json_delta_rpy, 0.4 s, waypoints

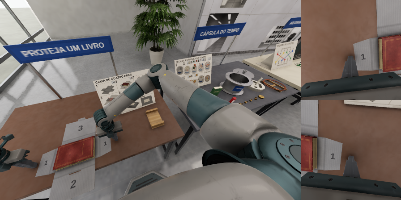R 454 93 17, 0 0 -100, -3 -100 0, 0. L 466 554 17, 0 -1 -100, -3 -100 1, 0. Base. Camera 129 -25 689, 63 -24 -74, -36 -93 0

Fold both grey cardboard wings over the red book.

{"right": {"position": {"x": -0.4, "y": 0.1, "z": -7.2}, "rotation": {"roll": -0.1, "pitch": 0.1, "yaw": 0.3}}, "left": {"position": {"x": -0.4, "y": 0.3, "z": -7.5}, "rotation": {"roll": 0.4, "pitch": -0.1, "yaw": 0.3}}, "base": {"forward": 0.1, "left": 0.1, "turn_left": 0.0}}
